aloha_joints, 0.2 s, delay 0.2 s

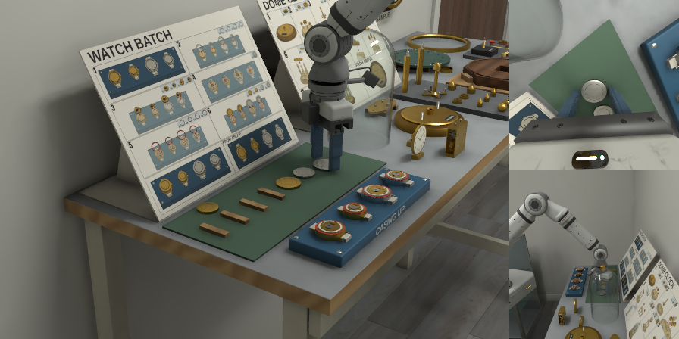R joints -22 44 96 0 41 -55, 589 212 22, -1 0 -100, -97 23 1, 56. Torso joints 530. Camera -326 1073 565, 73 -55 -41, -61 -80 -1
[-0.382, 0.762, 1.676, 0.001, 0.713, -0.962, 0.51, 0.530]

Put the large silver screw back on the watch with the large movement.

[-0.380, 0.770, 1.679, 0.001, 0.702, -0.964, 0.51, 0.530]
